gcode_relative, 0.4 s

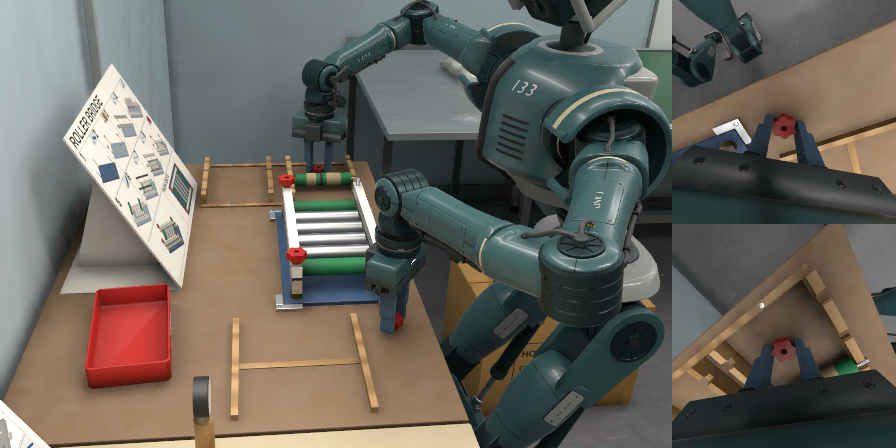R 400 -361 18, 0 0 -100, -91 41 0, 31. L 344 231 18, 0 0 -100, 59 81 -1, 30. Base. Camera 557 1135 647, -12 -88 -45, -99 12 3

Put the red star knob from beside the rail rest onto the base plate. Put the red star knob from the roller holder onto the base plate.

T1 G91 G1 X-2.3 Y7.8 Z30.3 A0.0 B0.0 C5.5 S26.8
T2 G91 G1 X0.3 Y-2.9 Z30.2 A0.0 B0.0 C3.6 S26.4
